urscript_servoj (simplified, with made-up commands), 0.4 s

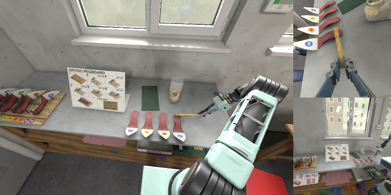R joints 37 74 3 59 23 82 46, 499 -188 50, -16 66 -73, 98 2 -19, 13. Torso joints 409. Base. Head 6 49. Camera -2 143 763, 65 7 -75, 10 -99 0
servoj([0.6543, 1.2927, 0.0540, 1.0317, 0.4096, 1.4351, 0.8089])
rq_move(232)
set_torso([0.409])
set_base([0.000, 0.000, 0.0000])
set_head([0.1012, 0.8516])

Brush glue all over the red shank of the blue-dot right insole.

servoj([0.6625, 1.2640, 0.0545, 1.0954, 0.4076, 1.4024, 0.7836])
rq_move(238)
set_base([0.000, 0.000, -0.0001])
set_head([0.0982, 0.8502])
